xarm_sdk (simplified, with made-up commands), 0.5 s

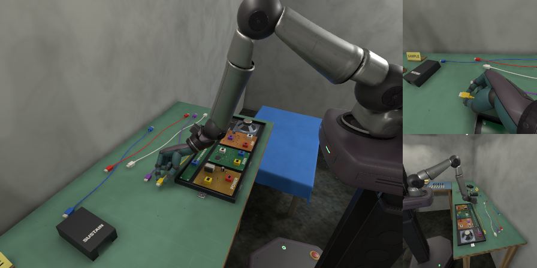R 606 118 32, 13 68 -72, 98 -19 0, 2, tips 15 34 125, 16 60 126, 6 44 68, -10 40 60, -21 40 54. Base. Camera 362 635 557, 19 -82 -53, -97 -25 4
arm.set_servo_cartesian([605.9, 118.4, 32.2, -179.9, -43.8, 79.1])
arm.set_gripper_position(22)
arm.move_thumb(15.3, 34.1, 124.6)
arm.move_index(15.6, 59.5, 126.0)
arm.move_middle(6.4, 43.7, 67.7)
arm.move_ring(-9.5, 40.1, 59.5)
arm.move_little(-21.0, 39.8, 54.1)
base.move(0.0, 0.0, 0.0)

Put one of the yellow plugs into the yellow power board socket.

arm.set_servo_cartesian([605.3, 118.6, 44.6, -179.9, -43.8, 79.2])
arm.set_gripper_position(0)
arm.move_thumb(16.5, 43.3, 121.5)
arm.move_index(17.7, 49.5, 123.0)
arm.move_middle(6.5, 44.8, 63.8)
arm.move_ring(-10.4, 41.8, 56.8)
arm.move_little(-21.2, 41.2, 51.8)
base.move(0.1, 0.0, 0.0)
